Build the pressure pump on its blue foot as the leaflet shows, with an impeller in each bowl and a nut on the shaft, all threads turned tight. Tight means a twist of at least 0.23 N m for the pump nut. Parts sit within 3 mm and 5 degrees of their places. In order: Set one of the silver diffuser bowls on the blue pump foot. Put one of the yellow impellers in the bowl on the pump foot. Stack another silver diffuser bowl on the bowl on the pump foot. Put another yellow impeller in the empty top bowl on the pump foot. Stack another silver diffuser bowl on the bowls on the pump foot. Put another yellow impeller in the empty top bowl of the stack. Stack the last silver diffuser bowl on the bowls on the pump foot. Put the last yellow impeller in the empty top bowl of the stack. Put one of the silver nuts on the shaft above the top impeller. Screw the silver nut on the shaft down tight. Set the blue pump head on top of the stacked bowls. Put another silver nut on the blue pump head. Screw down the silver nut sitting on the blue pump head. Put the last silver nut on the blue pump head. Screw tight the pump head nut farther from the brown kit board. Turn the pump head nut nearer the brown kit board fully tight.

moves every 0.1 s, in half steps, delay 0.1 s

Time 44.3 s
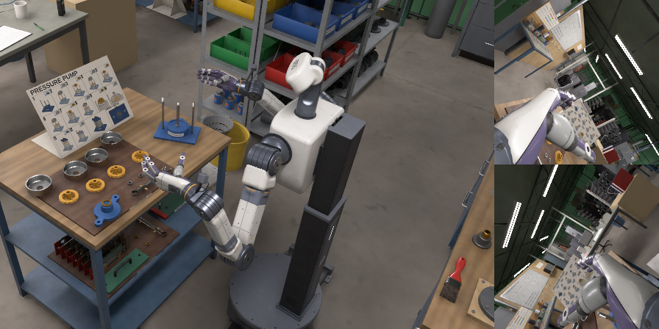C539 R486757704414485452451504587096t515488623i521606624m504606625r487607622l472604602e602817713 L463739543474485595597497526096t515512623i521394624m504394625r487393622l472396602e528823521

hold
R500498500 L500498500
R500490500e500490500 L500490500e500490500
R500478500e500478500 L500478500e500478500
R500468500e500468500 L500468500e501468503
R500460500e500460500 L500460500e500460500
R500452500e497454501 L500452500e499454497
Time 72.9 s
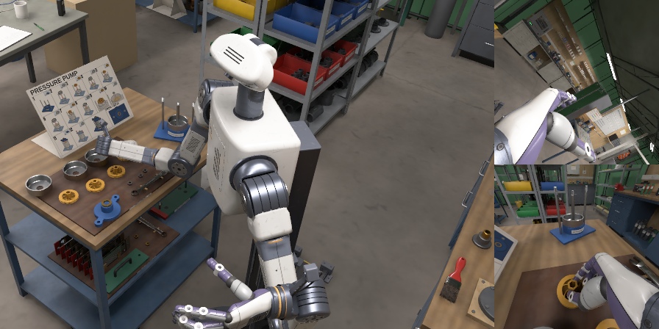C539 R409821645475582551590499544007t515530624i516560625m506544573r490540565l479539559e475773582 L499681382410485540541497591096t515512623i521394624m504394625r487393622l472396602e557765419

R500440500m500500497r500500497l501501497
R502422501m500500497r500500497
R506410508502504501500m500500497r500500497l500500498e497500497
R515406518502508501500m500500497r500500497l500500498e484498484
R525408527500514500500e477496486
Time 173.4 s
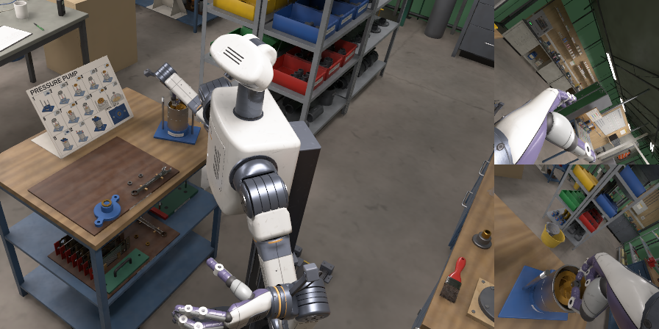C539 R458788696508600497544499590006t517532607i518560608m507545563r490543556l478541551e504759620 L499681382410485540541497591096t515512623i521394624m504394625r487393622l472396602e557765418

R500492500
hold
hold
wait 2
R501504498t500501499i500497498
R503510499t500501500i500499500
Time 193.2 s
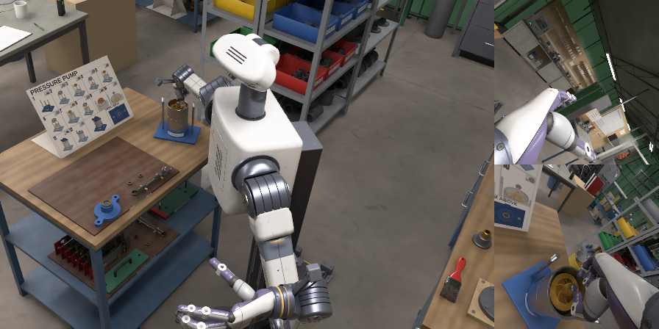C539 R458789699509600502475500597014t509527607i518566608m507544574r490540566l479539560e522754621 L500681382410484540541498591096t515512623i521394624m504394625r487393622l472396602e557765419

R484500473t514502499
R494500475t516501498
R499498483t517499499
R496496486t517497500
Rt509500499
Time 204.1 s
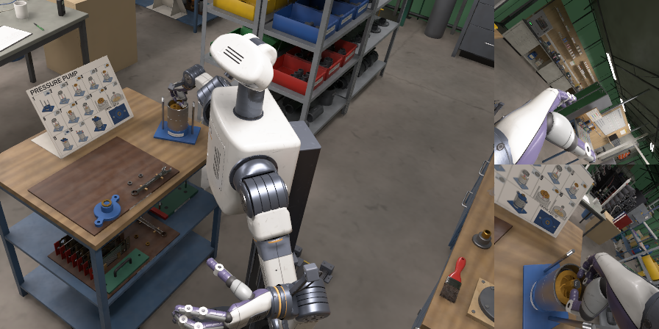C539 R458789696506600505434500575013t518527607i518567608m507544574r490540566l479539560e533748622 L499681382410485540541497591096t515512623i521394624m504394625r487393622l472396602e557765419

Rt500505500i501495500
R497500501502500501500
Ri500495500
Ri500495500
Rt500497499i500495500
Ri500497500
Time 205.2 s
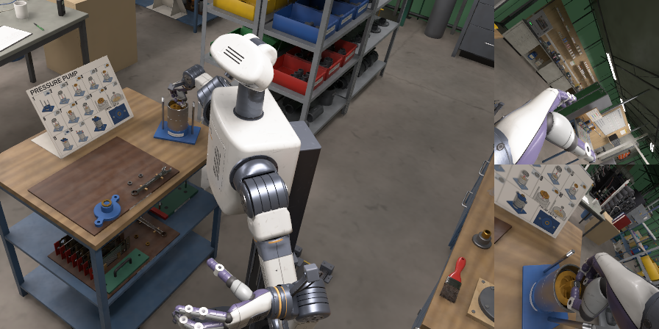C539 R458789697506600506434499575005t518531606i518560608m507544571r490540563l479539557e532749622 L499681382410484540541497591096t515512623i521394624m504394625r487393622l472396602e557765419

R500502500500512500500t501517491i503482489m500500497
R500508500500534500500m500500497r500500497
R500510500500552500500m500500497r500500497l500500498
R500510500500558500500
R502510501498548499500t504517490m500500497r500501497l500501498
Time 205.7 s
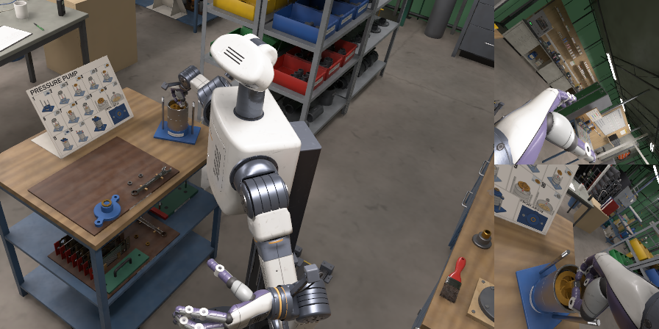C539 R458789696507600505455499589004t515532606i520559608m507544567r490540559l479539554e529752620 L499681381410484540541497591096t515512623i521394624m504394625r487393622l472396602e557765419

hold
hold
Rt507517490i502483490m500501498r499501499l500501499
hold
R504510501501504498500
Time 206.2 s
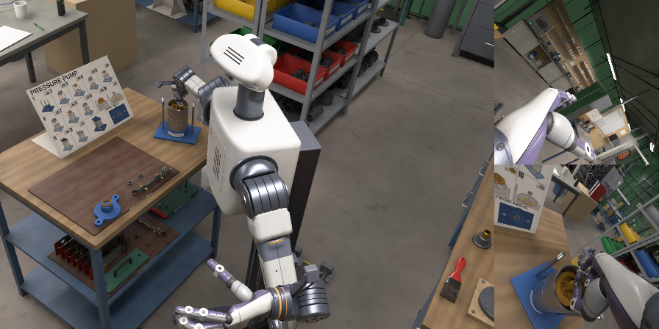C539 R457789696508600503469499595005t513532607i519560608m507545563r490541557l479541552e524755619 L499681381410484540541497591096t515512623i521394624m504394625r487393622l472396602e557765419

R506510502501512498500t509517489r500502499l500501499
R506510502498520499500
R506510502498518499500
hold
hold
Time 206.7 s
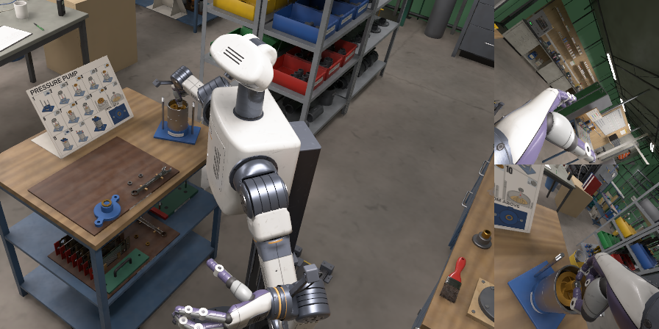C539 R457789696508600503477499597005t513532607i518560609m507545563r490543556l478542551e522756619 L499681381410484540541497591096t515512623i521394624m504394625r487393622l472396602e557765419

R506510502498518499500
R506510502498532499500
R504510501498528499500
hold
hold
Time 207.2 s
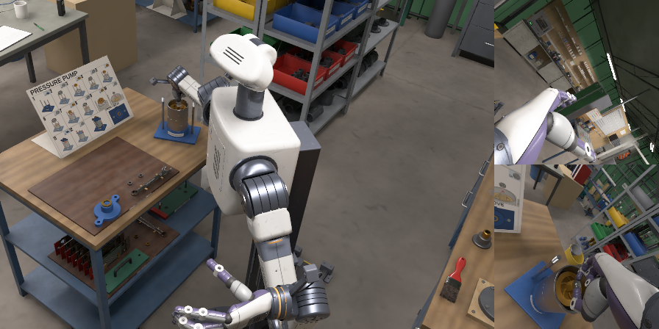C539 R457789696508600501491499600005t513532607i518560609m507545563r490543556l478542550e519757619 L499681381410485540541497591096t515512623i521394624m504394625r487393622l472396602e557765419

hold
R504506501500498500500t505509495i502491495
R504504501500492500500t499500500i500499500
R504502501498490499500t500497500i500502500
R504502501499488497500t499495500i499504500
R502502501500490500500t501493500i499507499m500499503r500499502l500499501
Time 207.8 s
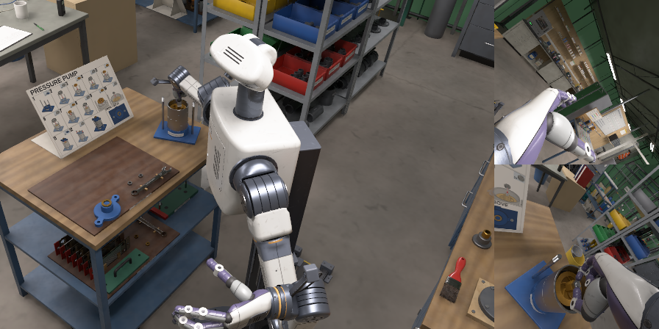C539 R458789696508600502486499599006t513532607i518561609m507545563r490543556l478542550e520757619 L499681382410485540541497591096t515512623i521394624m504394625r487393622l472396602e557765419

R502500501500494500500t502497500m500499507r500497503l500498505
R500498500t504499500m500498507r500499505l500499504
Ri500501500m500499507r500499503l501498504
Ri500499500m499500505r500501505l501499504
Ri500499500r500499505l501499504
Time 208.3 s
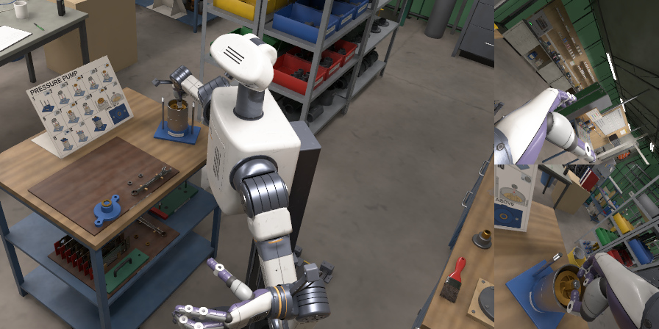C539 R458789696509600502481500598014t516527607i517567608m507543570r490541560l478540555e521756619 L499681382410485540541497591096t515512623i521394624m504394625r487393622l472396602e557765419

Rm500500502r500499505
R500492500m500500501l500500502
R500476500e507490511
R500456500
R500440500
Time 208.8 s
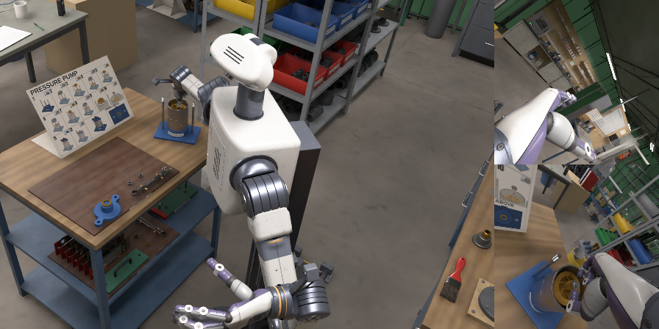C539 R458787696509600502481500598013t517527607i517567608m506543574r490540566l479539559e521756620 L499681382410485540541497591096t515512623i521394624m504394625r487393622l472396602e557765419

R500440500
R500448500
R501466498
R500484500
hold
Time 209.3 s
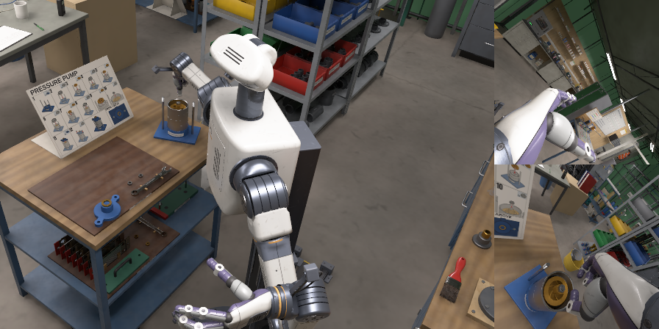C539 R458774696509600502481500598013t517527607i517567608m506543574r490540566l479539559e521752624 L499681382410485540541497591096t515512623i521394624m504394625r487393622l472396602e557765418

hold
R500500500
hold
Rt501498504i500504506m500500505
Rt501488513i500516515m499504521
Rt500475517i502529517m498525543
Rt499467513i505532510m500549545
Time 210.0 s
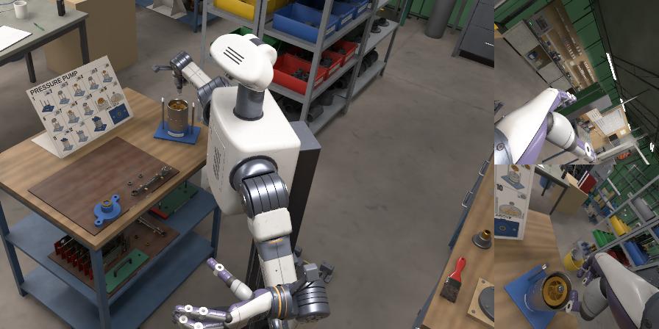C539 R458773696509600502481500598019t518524611i517572615m506543580r490540566l479539559e521752624 L499681382410485540541497591096t515512623i521394624m504394625r487393622l472396602e557765419

Rt500473505i505522502m501558530
Rt498485500i505510499m502537510
Rt498494498i503503499m501521500
Rt498498499
hold
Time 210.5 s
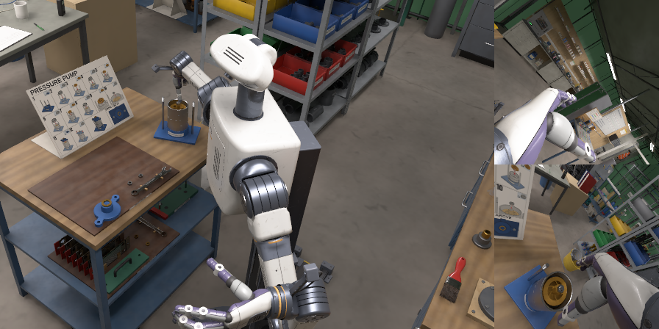C539 R458773696509600502481500598096t516489624i523605625m506601626r490540566l479539559e521752624 L499681382410485540541497591096t515512623i521394624m504394625r487393622l472396602e557765419

R499502497t500507501i500494501m500495500
R493504477499498504500t500517501i500485501m500487500
R483508450499498508500i500485501
R473512422499498510500t500511500i500488500m500488500
R468516405496498511500i500496500m500495500e510532457
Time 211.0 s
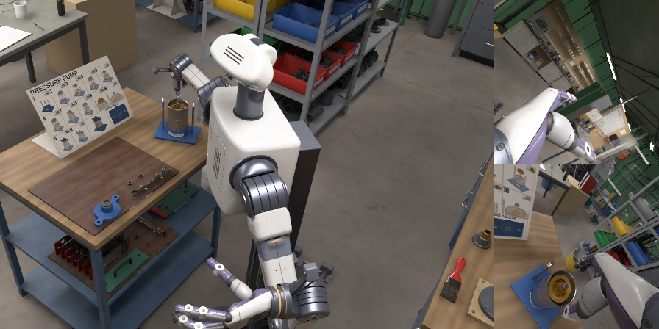C539 R456774692506600502481500598077t515502624i524592626m506595625r490540566l479539559e522754621 L499681382410485540541497591096t515512623i521394624m504394625r487393622l472396602e557765419

R466518398496498513500i500498500m500495500e511534453
R466518398496498513500i500499500m500497500e508534450
R464520398496496513500e503534446
R464518398496496513500e504532444
R464520398496498513500e502532444
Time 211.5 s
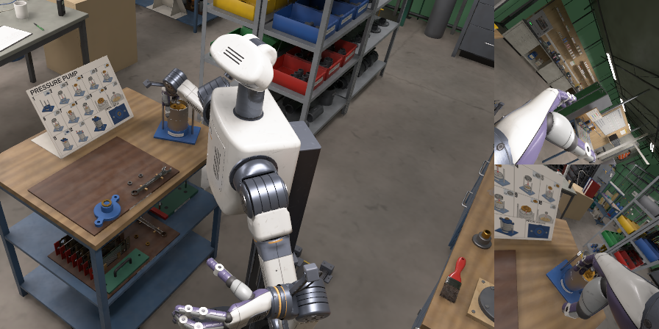C539 R447778666495600499479499598066t515506624i524587625m506588625r490540566l479539559e524763609 L499681382410485540541497591096t515512623i521394624m504394625r487393622l472396602e557765419

R464518398496498513500e500530443
R465518396496498513500e509520454
R465518396496496513500e520506473
R466520398496496513500e525494494
R466520400495498515500e520492502
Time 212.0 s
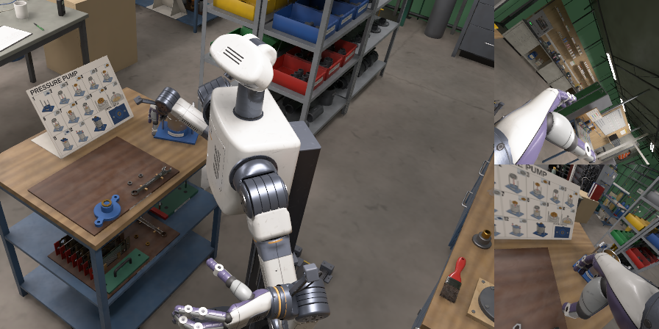C539 R437783640483599497477499597066t515506624i524587625m506588625r490540566l479539559e526768597 L499681382410485540541497591096t515512623i521394624m504394625r487393622l472396602e557765419

R464520398495498515500e511496504
R464518398496496513500e502496507
R464518398496496513500e494504494
R466518398496496513500e485510487
R464520398494498513500e479514487
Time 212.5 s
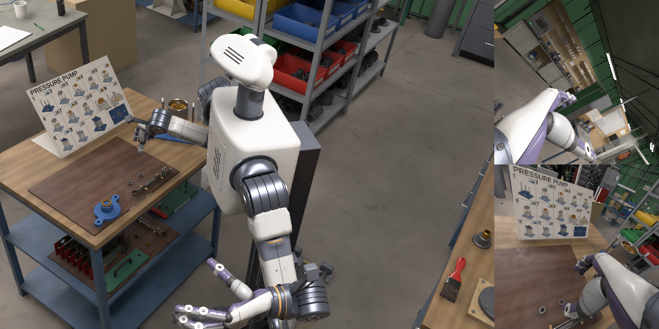C539 R428787613471596493475499597066t515506624i524587625m506588625r490540566l479539559e528768597 L499681382410485540541497591096t515512623i521394624m504394625r487393622l472396602e557765419

R466520398494498513500e475512487
R464520398496498513500e470514488
R464520398496496513500e469516479
R466520400496496513500e462514487
R468524401496496513500e465516480
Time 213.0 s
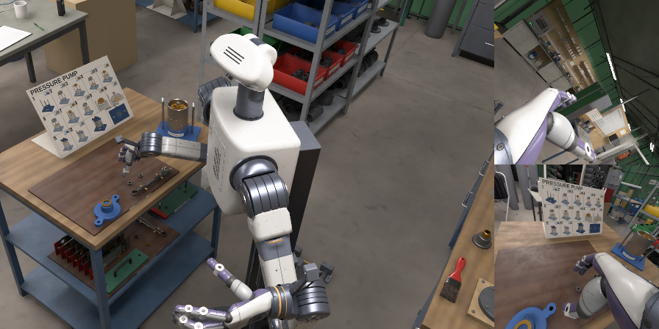C539 R418792587460591490473499596066t515506624i524587625m506588625r490540566l479539559e521771593 L499681382410485540541497591096t515512623i521394624m504394625r487393622l472396602e557765419

R470536412496498513500e467512485
R473546424494498513500e472508491
R480548441494498511500e482506492
R487544456496498507500
R493526477499498504500
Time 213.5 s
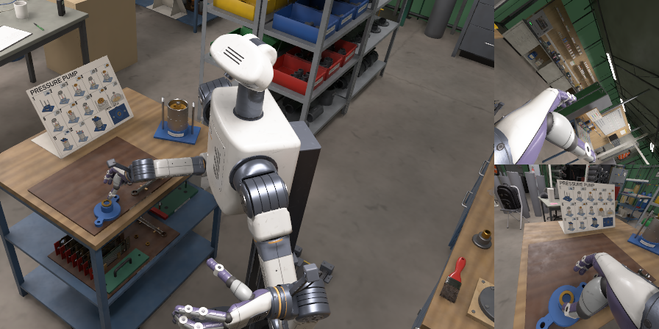C539 R410802565450586485471499596066t515506624i524587625m506588625r490540566l479539559e513774589 L499681382410485540541497591096t515512623i521394624m504394625r487393622l472396602e557765419

hold
R500500500
hold
hold
hold
R499518502t500505500i500496500m500495500
